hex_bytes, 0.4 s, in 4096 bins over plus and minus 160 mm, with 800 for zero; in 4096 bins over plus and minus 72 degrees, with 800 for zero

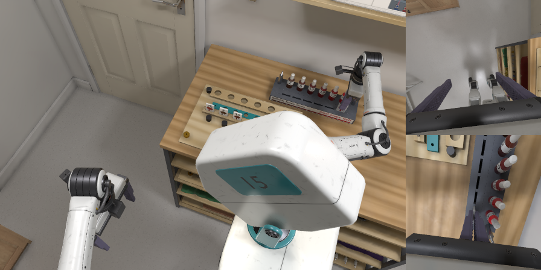R 570 1101 794, 0 100 0, 36 0 93, 5. L -226 866 251, 0 100 0, 38 0 93, 128. Base. Camera 1172, 0 86 51, 100 0 0

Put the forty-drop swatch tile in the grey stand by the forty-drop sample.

8007FF887800800800D48800800800800800800000800800800
